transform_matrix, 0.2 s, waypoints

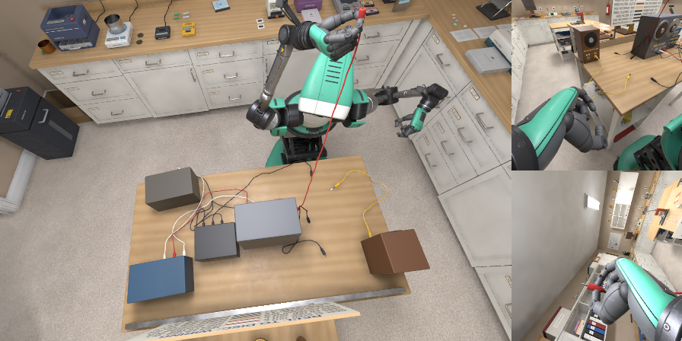R 391 -76 803, 23 80 55, 96 -28 0, 1, tips 17 35 106, 19 56 107, 6 45 62, -10 44 56, -22 42 51. L 272 356 148, -10 -56 -82, -99 16 1, 17, tips 17 -24 107, 17 -69 108, 6 -43 74, -10 -40 66, -22 -39 60. Base. Camera 858 -336 1110, -43 -1 -90, 10 99 -5
right matrix: -0.159 0.959 0.233 0.391 -0.528 -0.282 0.801 -0.076 0.834 0.005 0.551 0.803; gripper: 0.001; thumb: 0.017 0.035 0.106; index: 0.019 0.056 0.107; middle: 0.006 0.045 0.062; ring: -0.010 0.044 0.056; little: -0.022 0.042 0.051
left matrix: -0.129 -0.986 -0.101 0.272 -0.815 0.164 -0.557 0.356 0.566 0.011 -0.825 0.148; gripper: 0.017; thumb: 0.017 -0.024 0.107; index: 0.017 -0.069 0.108; middle: 0.006 -0.043 0.074; ring: -0.010 -0.040 0.066; little: -0.022 -0.039 0.060
base: 0.000 0.000 0.000

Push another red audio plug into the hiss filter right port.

right matrix: -0.146 0.962 0.232 0.401 -0.516 -0.275 0.811 -0.044 0.844 -0.001 0.536 0.800; gripper: 0.000; thumb: 0.018 0.045 0.101; index: 0.021 0.046 0.101; little: -0.021 0.042 0.051
left matrix: -0.129 -0.986 -0.101 0.272 -0.814 0.164 -0.557 0.357 0.566 0.011 -0.824 0.148; index: 0.017 -0.069 0.107; ring: -0.010 -0.040 0.065
